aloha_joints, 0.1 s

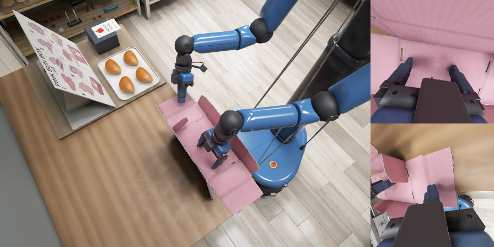R joints 16 9 89 32 -85 -10, 550 -228 934, 33 45 -83, 0 -88 -48, 0. L joints -22 22 73 -6 -80 21, 590 29 918, 27 -1 -96, -3 -100 0, 94. Torso joints 801. Base. Camera 868 263 1866, -26 -37 -89, -84 54 2
[-0.389, 0.377, 1.281, -0.098, -1.399, 0.366, 1.00, 0.274, 0.160, 1.545, 0.551, -1.487, -0.177, 0.00, 0.801, 0.000, 0.000, 0.000]

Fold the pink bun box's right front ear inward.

[-0.389, 0.379, 1.238, -0.095, -1.375, 0.359, 1.00, 0.259, 0.032, 1.741, 0.430, -1.561, -0.165, 0.00, 0.800, 0.000, 0.000, 0.000]
